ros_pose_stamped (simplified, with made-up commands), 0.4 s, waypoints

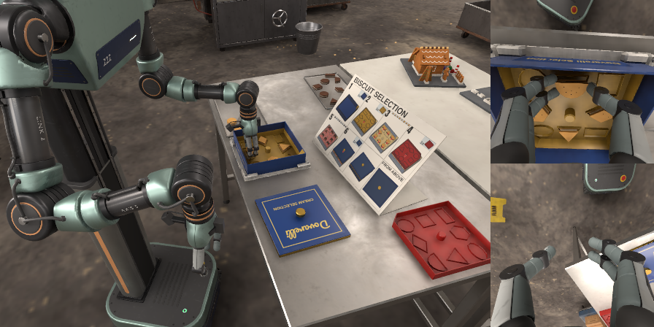R 402 -341 185, 0 0 -100, 0 100 0, 50, tips 0 -34 145, 12 33 146, -12 33 146. L 393 234 39, 0 0 -100, -43 90 0, 41, tips 0 29 145, 12 -31 147, -12 -27 146. Base. Camera 584 -742 822, -16 74 -65, 98 18 -4
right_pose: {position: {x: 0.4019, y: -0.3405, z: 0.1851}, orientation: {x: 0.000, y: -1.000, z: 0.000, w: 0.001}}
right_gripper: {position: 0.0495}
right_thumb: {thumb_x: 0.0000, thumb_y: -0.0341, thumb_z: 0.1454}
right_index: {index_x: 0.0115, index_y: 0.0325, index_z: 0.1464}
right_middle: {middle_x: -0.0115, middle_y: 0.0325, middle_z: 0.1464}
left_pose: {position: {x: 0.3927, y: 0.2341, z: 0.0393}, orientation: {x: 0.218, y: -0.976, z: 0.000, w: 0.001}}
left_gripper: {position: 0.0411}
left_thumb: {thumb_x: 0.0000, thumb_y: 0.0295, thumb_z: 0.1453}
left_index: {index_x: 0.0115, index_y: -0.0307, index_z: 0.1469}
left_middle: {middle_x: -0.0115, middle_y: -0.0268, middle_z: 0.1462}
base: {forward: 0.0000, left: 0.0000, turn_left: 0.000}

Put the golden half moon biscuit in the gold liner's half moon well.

right_pose: {position: {x: 0.4020, y: -0.3404, z: 0.1851}, orientation: {x: 0.000, y: -1.000, z: 0.000, w: 0.001}}
right_gripper: {position: 0.0494}
right_thumb: {thumb_x: 0.0000, thumb_y: -0.0338, thumb_z: 0.1451}
right_index: {index_x: 0.0115, index_y: 0.0328, index_z: 0.1464}
right_middle: {middle_x: -0.0115, middle_y: 0.0328, middle_z: 0.1464}
left_pose: {position: {x: 0.3932, y: 0.2344, z: 0.0288}, orientation: {x: 0.216, y: -0.976, z: 0.000, w: 0.001}}
left_gripper: {position: 0.0263}
left_thumb: {thumb_x: 0.0000, thumb_y: 0.0250, thumb_z: 0.1446}
left_index: {index_x: 0.0115, index_y: -0.0244, index_z: 0.1460}
left_middle: {middle_x: -0.0115, middle_y: -0.0243, middle_z: 0.1458}
